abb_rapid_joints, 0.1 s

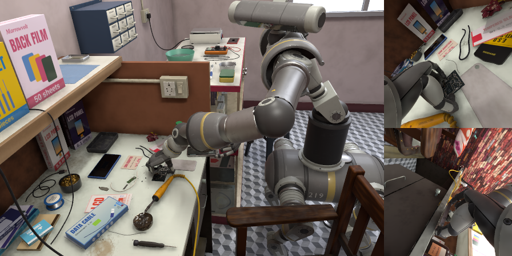R joints 39 -1 -72 113 -35 -45 -47, 478 240 756, 94 15 -31, -16 99 0, 39, tips 13 4 104, 13 74 105, 5 38 54, -8 35 49, -18 35 44. L joints -36 99 49 112 51 -36 51, 657 389 748, 0 0 -100, -100 1 0, 25, tips 13 -14 91, 13 -66 91, 5 -36 62, -8 -34 56, -18 -33 50. Torso joints 92. Camera 370 1133 1386, 19 -84 -50, -98 -19 -6
T_ROB_R: MoveAbsJ [38.6,-1.2,-72.0,112.9,-34.8,-44.8,-47.0], vmax, fine, tool0;
T_ROB_R: g_MoveTo 39.4;
T_ROB_R: Set_thumb [12.7,3.9,104.4];
T_ROB_R: Set_index [12.9,74.2,105.0];
T_ROB_R: Set_middle [5.1,37.8,54.5];
T_ROB_R: Set_ring [-8.2,34.9,48.5];
T_ROB_R: Set_little [-17.9,34.7,44.3];
T_ROB_L: MoveAbsJ [-35.8,98.5,48.9,111.6,51.1,-36.3,51.4], vmax, fine, tool0;
T_ROB_L: g_MoveTo 25.2;
T_ROB_L: Set_thumb [12.9,-13.6,90.7];
T_ROB_L: Set_index [13.1,-66.3,91.0];
T_ROB_L: Set_middle [5.4,-36.5,62.5];
T_ROB_L: Set_ring [-8.0,-34.0,55.6];
T_ROB_L: Set_little [-18.1,-32.8,50.2];
Set_torso [91.6];

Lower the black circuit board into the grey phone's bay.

T_ROB_R: MoveAbsJ [38.7,-1.2,-72.0,112.9,-34.7,-44.9,-47.1], vmax, fine, tool0;
T_ROB_R: g_MoveTo 24.3;
T_ROB_R: Set_thumb [13.5,11.7,104.4];
T_ROB_R: Set_index [13.3,65.4,105.0];
T_ROB_R: Set_middle [5.1,37.9,54.4];
T_ROB_R: Set_ring [-8.3,35.0,48.1];
T_ROB_R: Set_little [-16.9,34.0,44.9];
T_ROB_L: MoveAbsJ [-36.1,98.7,48.7,111.5,51.1,-36.2,51.4], vmax, fine, tool0;
T_ROB_L: g_MoveTo 9.3;
T_ROB_L: Set_thumb [12.9,-17.1,89.7];
T_ROB_L: Set_index [13.1,-62.3,90.2];
T_ROB_L: Set_middle [5.4,-36.5,59.9];
T_ROB_L: Set_ring [-8.0,-34.0,52.2];
T_ROB_L: Set_little [-17.1,-33.8,47.3];
